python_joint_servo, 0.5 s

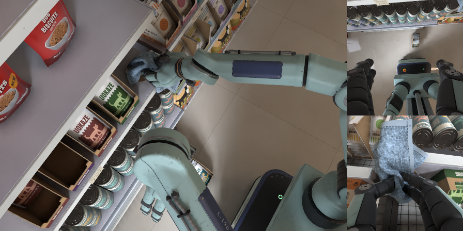R joints -14 26 0 85 -52 38 -69, 796 -172 721, 71 5 -71, -7 100 0, 0, tips 0 -25 174, 15 -5 175, -15 -5 175. L joints -38 24 -10 58 -66 137 63, 522 106 866, 0 0 -100, 0 -100 0, 152, tips 0 92 177, 15 -91 178, -15 -91 178. Torso joints 27. Camera 428 171 1660, 22 -25 -94, -84 -54 -5
right.servo_j([-0.238, 0.456, 0.007, 1.481, -0.905, 0.667, -1.212])
right.gripper.move(0.000)
right.move_thumb(0.000, -0.025, 0.174)
right.move_index(0.015, -0.005, 0.175)
right.move_middle(-0.015, -0.005, 0.175)
left.servo_j([-0.657, 0.422, -0.174, 1.013, -1.150, 2.389, 1.106])
left.gripper.move(0.152)
left.move_thumb(0.000, 0.092, 0.177)
left.move_index(0.015, -0.091, 0.178)
left.move_middle(-0.015, -0.091, 0.178)
torso.move(0.027)

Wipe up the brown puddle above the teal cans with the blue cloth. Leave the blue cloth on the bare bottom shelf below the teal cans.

right.servo_j([-0.237, 0.462, 0.006, 1.483, -0.905, 0.661, -1.208])
right.move_thumb(0.000, -0.012, 0.169)
right.move_index(0.015, -0.013, 0.170)
right.move_middle(-0.015, -0.013, 0.170)
left.servo_j([-0.657, 0.423, -0.174, 1.012, -1.150, 2.389, 1.105])
